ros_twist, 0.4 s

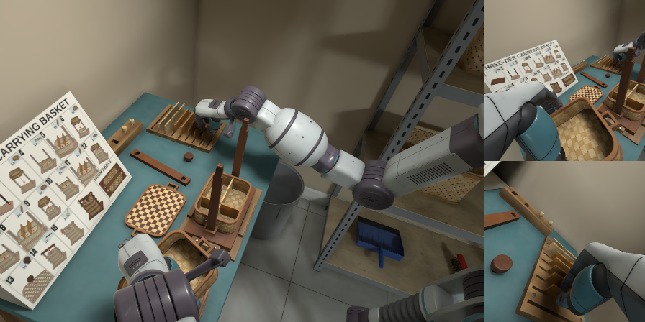R 758 -412 50, 12 -30 -95, 96 -20 18, 0, tips 21 48 153, 24 69 155, 9 54 93. L 628 181 185, -15 -31 -94, -90 44 0, 119, tips 23 24 147, 30 -117 154, 6 -115 154. Base. Camera 487 456 795, 10 -71 -69, -95 -28 15

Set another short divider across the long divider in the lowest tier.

right_twist: {linear: {x: 0.000, y: 0.000, z: 0.012}, angular: {x: 0.00, y: 0.00, z: 0.00}}
right_gripper: {position: 0.000}
right_thumb: {thumb_x: 0.000, thumb_y: 0.010, thumb_z: -0.004}
right_index: {index_x: 0.000, index_y: -0.011, index_z: -0.004}
right_middle: {middle_x: 0.000, middle_y: -0.002, middle_z: -0.013}
left_twist: {linear: {x: 0.000, y: 0.000, z: 0.000}, angular: {x: 0.00, y: 0.00, z: 0.00}}
left_gripper: {position: 0.105}
left_thumb: {thumb_x: 0.000, thumb_y: 0.000, thumb_z: 0.000}
left_index: {index_x: 0.000, index_y: 0.000, index_z: 0.000}
left_middle: {middle_x: 0.000, middle_y: 0.000, middle_z: 0.000}
cmd_vel: {linear: {x: 0.000, y: 0.000}, angular: {z: 0.000}}
